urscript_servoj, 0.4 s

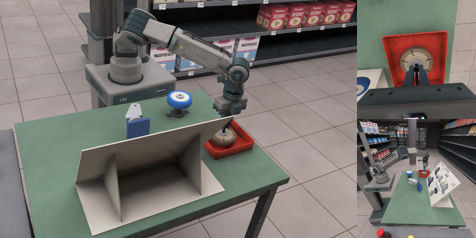R joints -156 -55 -115 83 -50 75 50, 630 117 76, -1 0 -100, 10 99 0, 11. Torso joints 439. Base. Camera 1297 -613 773, -64 50 -58, 55 83 10
servoj([-2.7143, -0.9633, -2.0121, 1.4412, -0.8727, 1.3017, 0.8733])
rq_move(228)
set_torso([0.439])
set_base([0.000, 0.000, 0.0000])

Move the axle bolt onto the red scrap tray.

servoj([-2.7156, -0.9706, -2.0177, 1.4472, -0.8797, 1.2904, 0.8779])
rq_move(255)
set_base([0.000, 0.000, -0.0002])
